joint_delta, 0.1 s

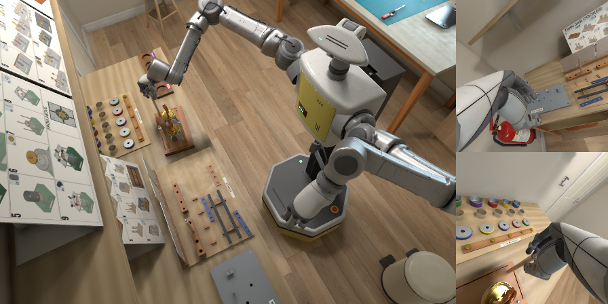R joints 91 81 -104 104 63 -74 107, 670 -507 1032, -1 0 -100, 54 -84 0, 19, tips 16 33 134, 26 68 135, 7 68 136, -11 44 71. L joints 46 115 -7 144 100 -82 75, 426 360 1255, 0 0 -100, -96 -26 0, 35, tips 14 -25 134, 26 -77 136, 7 -77 135, -11 -43 71. Torso joints 725. Base. Camera 659 554 2061, -15 -50 -85, -90 42 -8

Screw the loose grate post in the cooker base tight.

R486563496522469688268499t500500500i500500500m500500500r500500500 L499499500500498499501499t499500500i500501500r500500500 B500500500
